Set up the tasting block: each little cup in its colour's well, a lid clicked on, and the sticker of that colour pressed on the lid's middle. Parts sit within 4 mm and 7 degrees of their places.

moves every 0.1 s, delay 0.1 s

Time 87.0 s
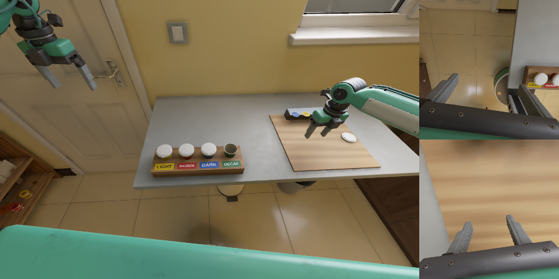C550 R617630366500600499599500516063e651563280 L397570361500600500600500491110e352540283

R553505508
R553506508501500500504
R552507508
R553508508500501499500e495503507
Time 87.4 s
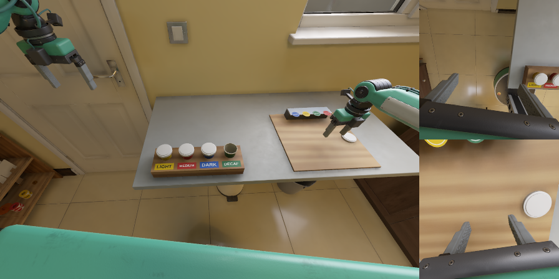C550 R638633370500600500599500516070e651564278 L397570361500600500600500491110e352540283

R548508508e492502513
R541508507e491505515
R529507505e492506511
R517506502e494505510
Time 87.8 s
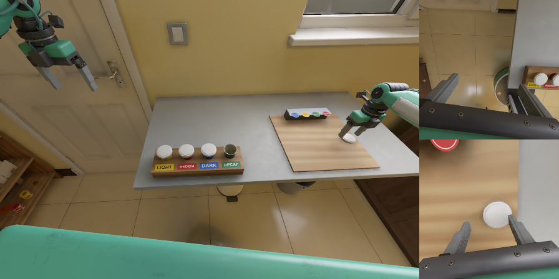C550 R658638374500600499599500515070e649566282 L397571361500600500600500491110e352540283

R506502501e496501506
R501500499
hold
hold
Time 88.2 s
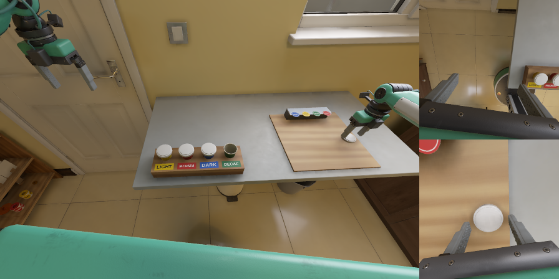C550 R661638374500600500599500515070e648567283 L397570361500600500600500491110e352540283

hold
hold
R499499499
R498499499
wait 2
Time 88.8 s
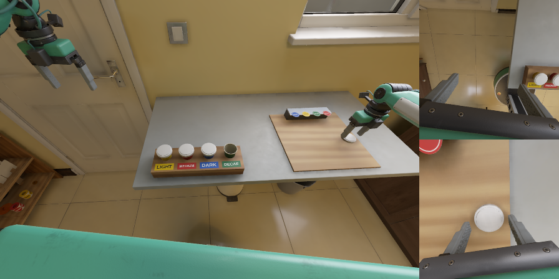C550 R660638374501600500599500515070e648567283 L397570361500600500600500491110e352540283

hold
R500503499
R500508499
R500510500
R500509500
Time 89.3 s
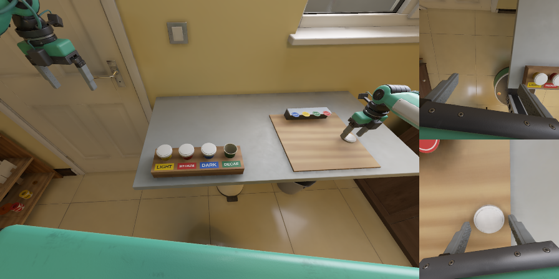C550 R660640374501600500599500515070e648568283 L397570361500600500600500491110e352540283

R499506499
hold
hold
hold
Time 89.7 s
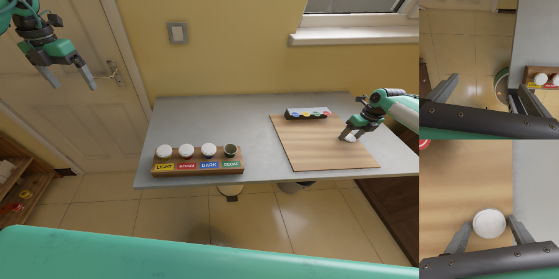C550 R660643375500600500599500515070e647569284 L397570361500600500600500491110e352540283

R500498499500500500486
hold
hold
hold
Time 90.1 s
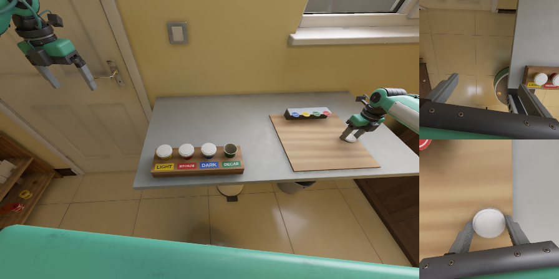C550 R660643375500600499599500515058e647569284 L397570361500600500600500491110e352540283

R498496499
R496492498
R486488496
R471487493
R458487491
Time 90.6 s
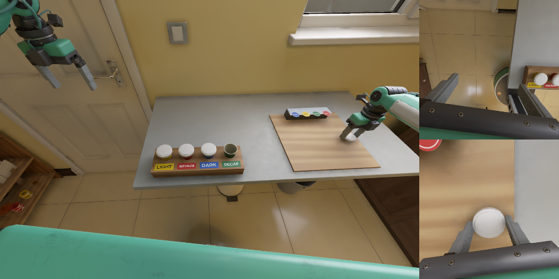C550 R657640374500600500599500515058e648568282 L397570361500600500600500491110e352540283

R450489489e505493492
R447490489
R446491489
R447491489
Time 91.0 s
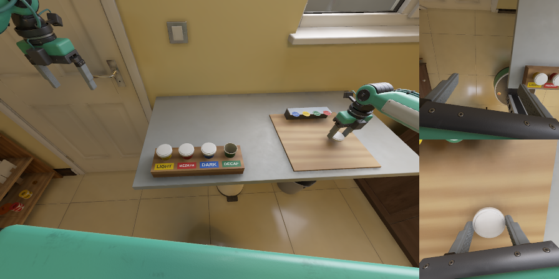C550 R637635370501600500599499515058e651564279 L397570361500600500600500491110e352540284

R447492488
R446492488e495496509
R447492488
R447492489
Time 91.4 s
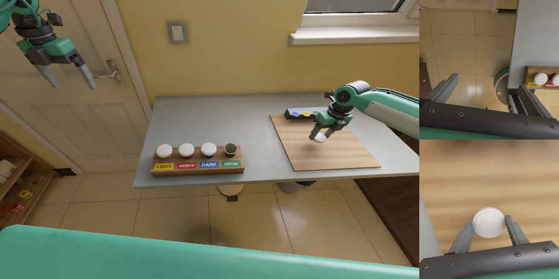C550 R611632364501600500599499515058e650564281 L397570361500600500600500491110e352540283

R447493489500500501500
R448493489
R448493488e487499519
R447492488e484499522
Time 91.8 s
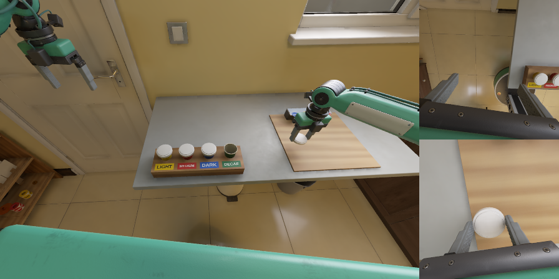C550 R591629360501600500599499515058e647564286 L397570361500600500600500491110e352540283

R447492489e481501524
R447493489e478501526
R448493488e477500526
R448492488e474500527
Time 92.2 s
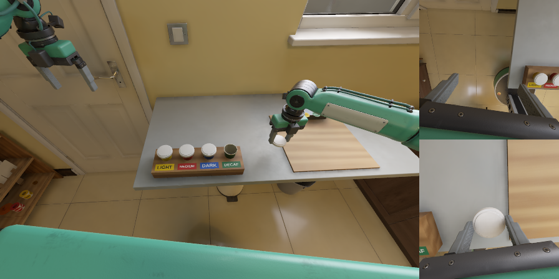C550 R564627354501600500599499515058e636565298 L397571361500600500600500491110e352540283

R448491489e472499527
R448492488e469501527
R447493487e466501527
R449494488e466499525
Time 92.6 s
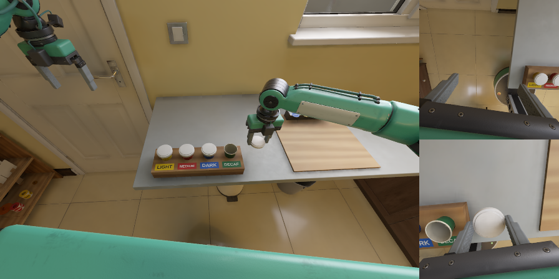C550 R544623349501600500599499515058e627564307 L397571361500600500600500491110e352540283

R453495490
R464499492
R478502494
R490503496
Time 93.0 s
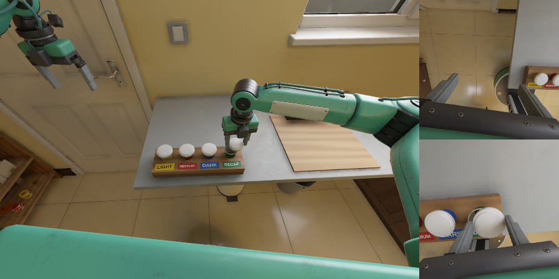C550 R523622345501600500599499515058e611564317 L397571361500600500600500491110e352540283

hold
hold
hold
R500499499
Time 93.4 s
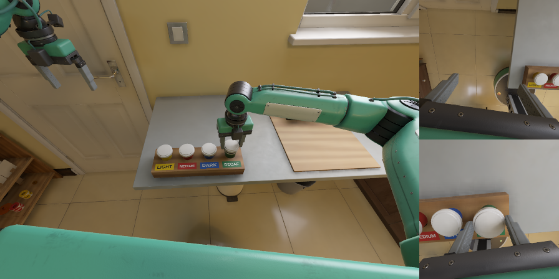C550 R521622344501600500599499515058e610565318 L397570361500600500600500491110e352540283

R500501499
R501505499
R501508498
R501508498
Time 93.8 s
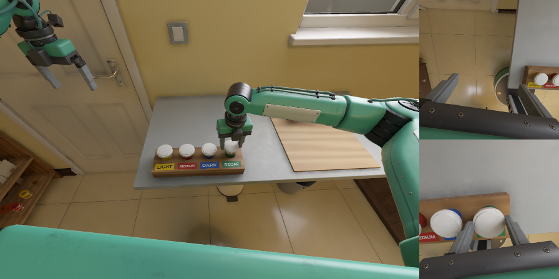C550 R521625344501600500599499515058e610566318 L397570361500600500600500491110e352540283

R501505499
R501502500
R501501499500500500505
R501500499
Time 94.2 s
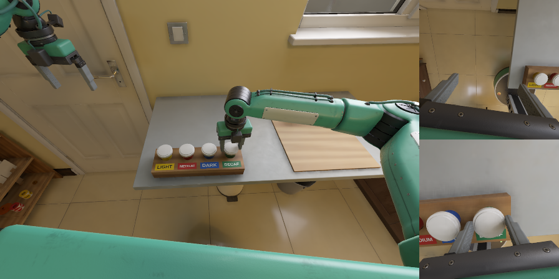C550 R521626344501600500599499515058e610567318 L397570361500600500600500491110e352540283

hold
hold
R501495499
R501488498
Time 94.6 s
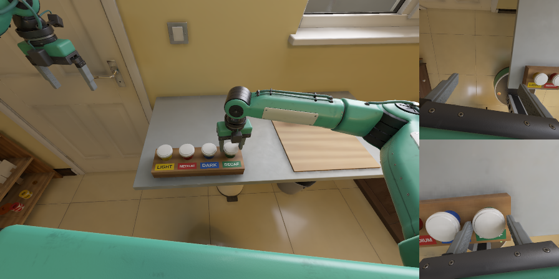C550 R521626344501600500599499515063e610567317 L397570361500600500600500491110e352540283

R500487498
R500492499
hold
hold
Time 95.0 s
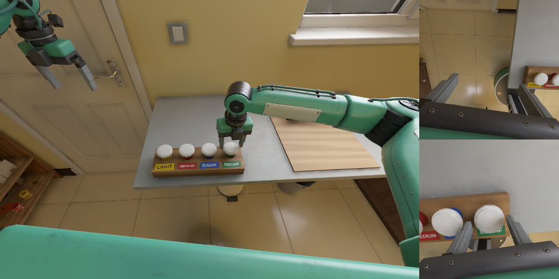C550 R521622344501600500599499515063e610565318 L397570361500600500600500491110e352540283

R501500499500500500471
hold
hold
hold
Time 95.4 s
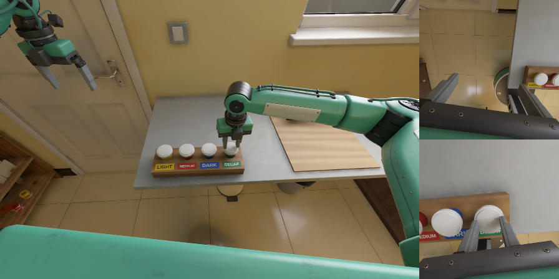C550 R521623344501600500599499515034e610565318 L397570361500600500600500491110e352540283

hold
R501502498
R501506498
R501508499
R501507500
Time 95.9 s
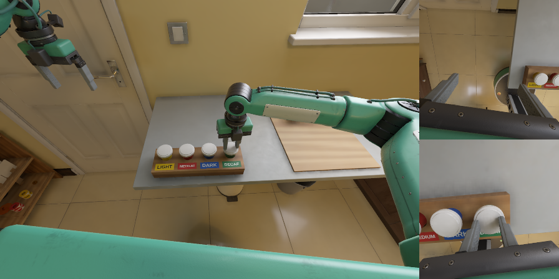C550 R521624344501600500599499515034e610566318 L397570361500600500600500491110e352540283

R502510500
R502513500
hold
hold
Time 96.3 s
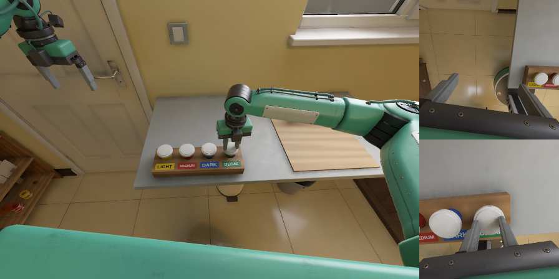C550 R521625345501600500599499515034e610567318 L397570362500600500600500491110e352540284

R501505500
R503498501
R514490506503497498500e508489497
R525483511506493496500e514482494
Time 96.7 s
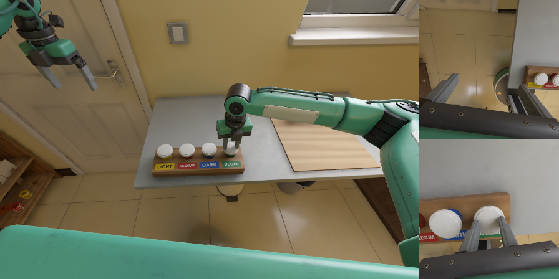C550 R521624345501600499599499515035e610566318 L397571362500600500600500491110e352540284

R530485513508491494500
R530493514509490493497
R526499513509489492500
R523500513510487491500
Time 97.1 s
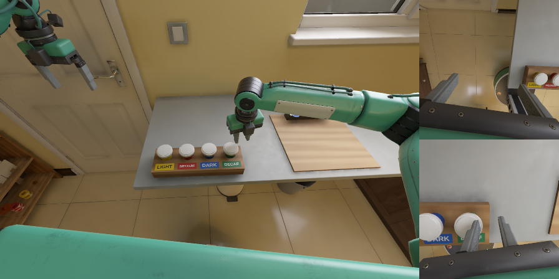C550 R533619351508599511596489527031e617560315 L397570361500600500600500491110e352540284

R523500513511487491500
R525501513511487491500
R527501513511487492500
R528501514510487492497e515495489
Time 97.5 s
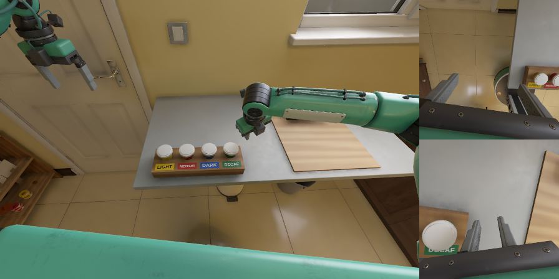C550 R544620358518593531585470544031e624557310 L397570361500600500600500491110e352540283

R530502515510487491500e515495488
R530503516511487491500e517497486 Le502502504
R531503517511487491500e519500484
R533502518511487491500e519500483
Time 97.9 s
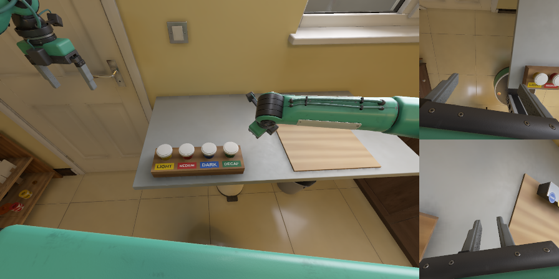C550 R555621364521586547572454552028e629555305 L397570361500600500600500491110e352540284

R533504517510488492500e520502481
R533504516510488492496e519503481
R532503516511487491500e519505480
R530502516511487491500e517503481
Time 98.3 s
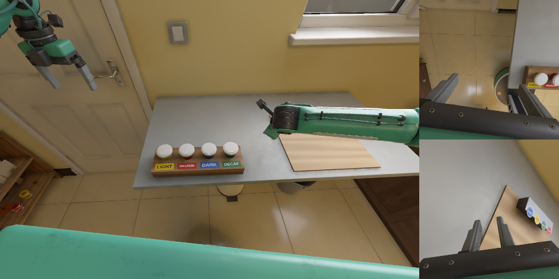C550 R569623373520574564554437556027e638556297 L397570361500600500600500491110e352540284

R529504515510487492500e516504481
R528502515511487491500
R526502514511487491500
R524502513511487492497
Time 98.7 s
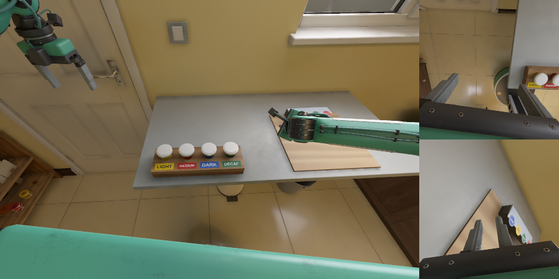C550 R581624380515560578534423553024e646557288 L397570361500600500600500491110e352540284

R522502511510487492500
R520501511510487491500
R518500511511487491500
R518502510510488492500
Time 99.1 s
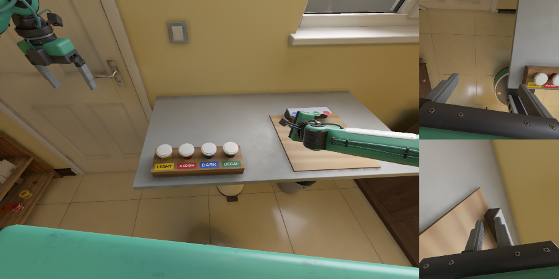C550 R591625386504546589513411545021e651560280 L397570361500600500600500491110e352540284

R524504512507491495500e504508491
R529507514504495497500e502506495
R524507511503497498500e500505499
R514506507e500507499
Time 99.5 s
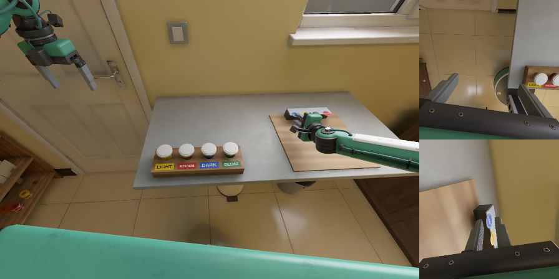C550 R601628392495536593499407536021e653564275 L397570361500600500600500491110e352540284

R506503503e499505501
R502500500e499502502
Re499500502
hold
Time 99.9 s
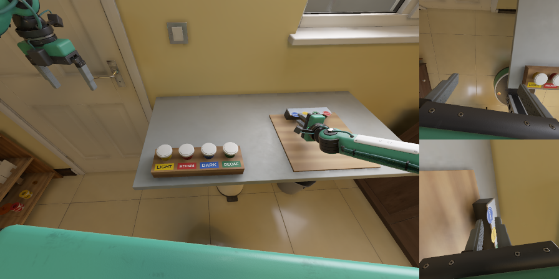C550 R605630395494534594498406534021e653566275 L397570361500600500600500491110e352540284

R500499500501500500497
R499501504
R499503509
R499504511
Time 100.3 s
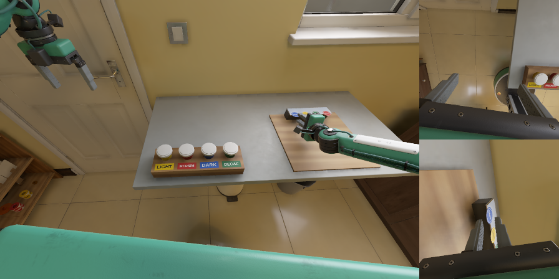C550 R605630396494533594498406533021e653566275 L397570361500600500600500491110e352540284

R499503511
R499501507
R500499503
hold
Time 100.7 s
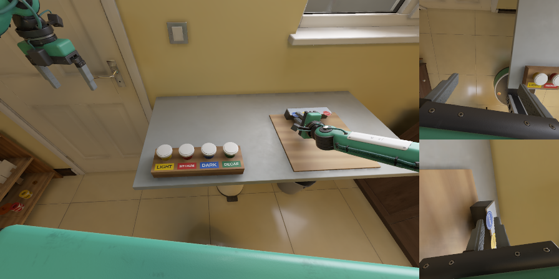C550 R604632400494534594498406534018e651568279 L397570361500600500600500491110e352540283

hold
R500499499500500500482
hold
hold
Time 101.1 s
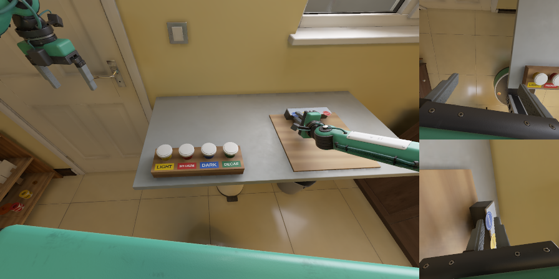C550 R604632400494534594498406534002e651568279 L397570361500600500600500491110e352540284

hold
hold
R500498498
R499492498
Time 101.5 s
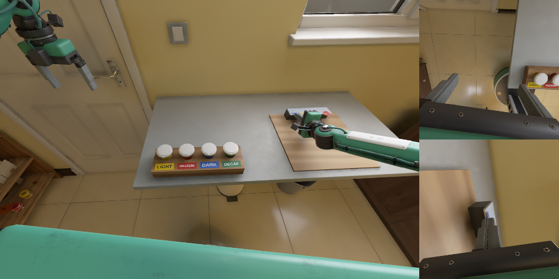C550 R604631401494533594498406533000e651568279 L397570362500600500600500491110e352540284

R494488495498500500500
R485485492
R472486486496500500500e496483509
R462488482494500500500e493479514
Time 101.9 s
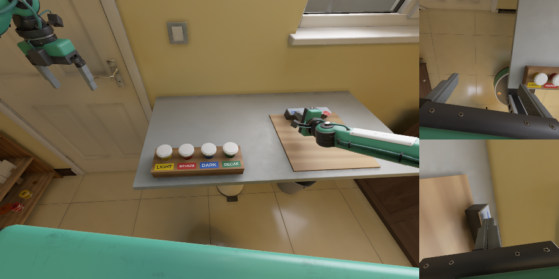C550 R600626398494535593498406535000e651562280 L397570361500600500600500491110e352540284

R456490479490500499500e490476518 Le501500502
R454492477487500499500e487474521 Le501502502
R452492476487500499500e484473523
R453493476488500500500e481477524
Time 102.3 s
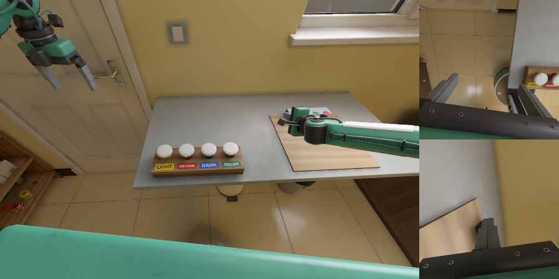C550 R583622390495547588497412547000e647554285 L397570361500600500600500491110e352541284

R453493476489500500500e480480524
R454493477490500500500e477482525
R453492477490500500500
R452493476490500500500
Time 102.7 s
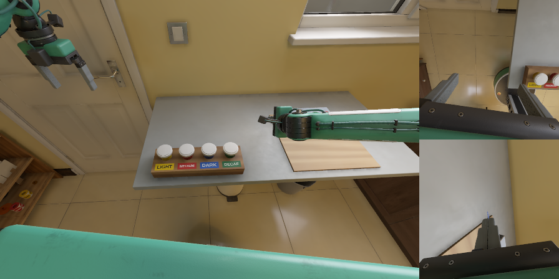C550 R563620380495562579496421561000e639545295 L397570361500600500600500491110e352541284

R453492476490500499500
R454492476490500499500e465483526
R453492476490500500500e463483525
R453492476490500500500e464487523
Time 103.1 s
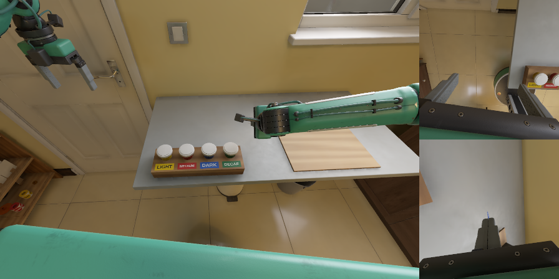C550 R540616368497574567495433574000e621536309 L397570361500600500600500491110e352541284

R454493476489500500500e463489521
R455493476488500500500e462490519 Le501497501
R455494475487500500500e461492518
R454494474486500500500e460494517
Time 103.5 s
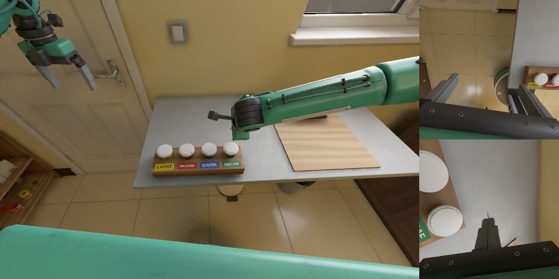C550 R522614358497583555495445583000e609532315 L397570361500600500600500491110e352540283

R457495476490499500500e462497514
R464497481495499500520e467500511
R475499486497500500500e475502508
R486501492e485502505
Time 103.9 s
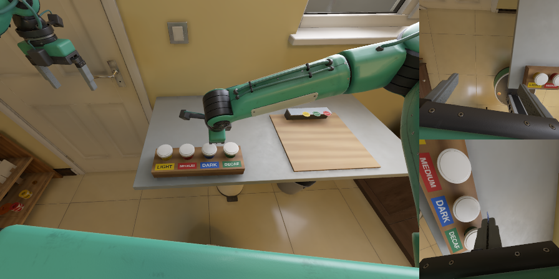C550 R502612348498591542494458591020e590530322 L397570361500600500600500491110e353540283

R494501496
hold
hold
hold
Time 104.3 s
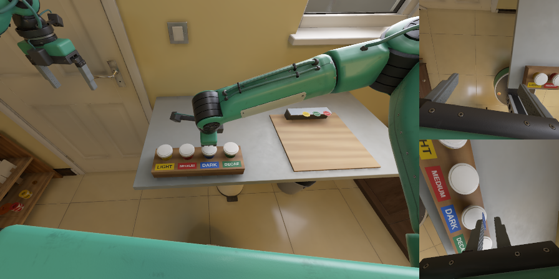C550 R499612347498591541494459591020e588530323 L398570361500600500600500491110e352540283

hold
hold
R503499499
hold
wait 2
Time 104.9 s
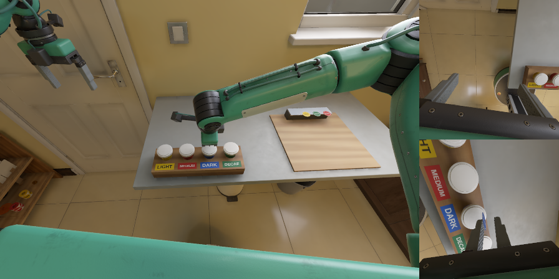C550 R500612347498591541494459591020e589530322 L397570361500600500600500491110e352540283

R502502499
R502505499
R503506499
R503505499
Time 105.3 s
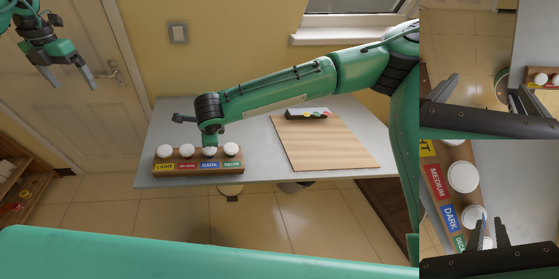C550 R500614347498591541494459591020e589531323 L397570361500600500600500491110e352540283

R502505498
R501506497498500500500
R501505496495500500500
R501504495491500500500
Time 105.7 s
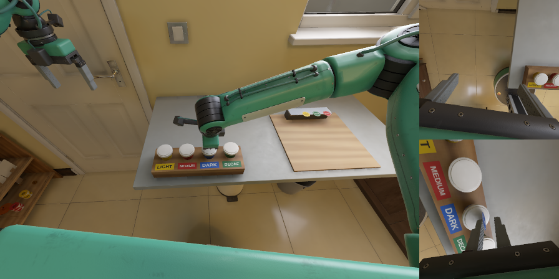C550 R501617346498592539494461592020e589533323 L397570361500600500600500491110e352540283

R501505494488500500500
R501506492486500500500
R501506493487500500500
R501505494489500499500
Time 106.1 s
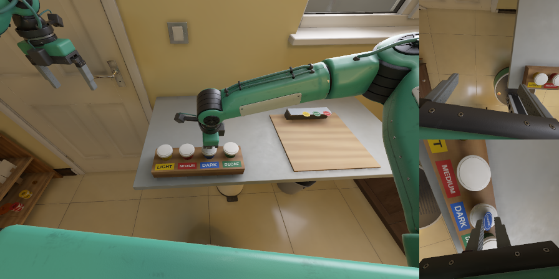C550 R501619344499598521494479598020e590536324 L397570361500600500600500491110e352540283

R501503495492500499500
R501501497495500500500
R501500498
hold
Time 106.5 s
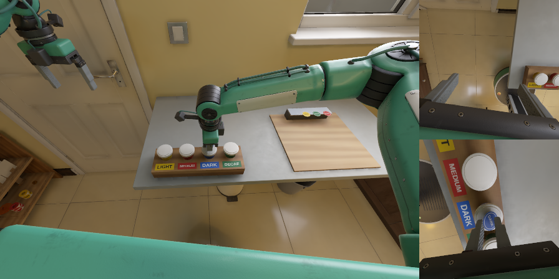C550 R501621342500599511494489599020e590540324 L397570361500600500600500491110e352540283

hold
hold
R500501498498500500500
R500502497496500500500
R500504497493500500500
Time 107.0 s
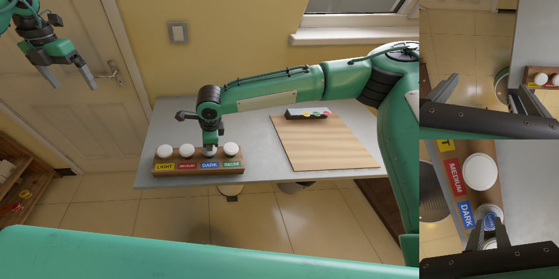C550 R501621342500600508494492599020e590541325 L397570361500600500600500491110e352540283

R501505496492500500500e496507502
R501507496493500500500
R501507497496500500500
R501509497498500500500
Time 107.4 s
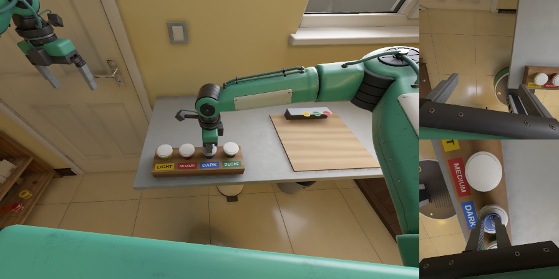C550 R501623341500600499494501600021e589542325 L397570361500600500600500491110e352540283

R501510498
R501510498
hold
hold
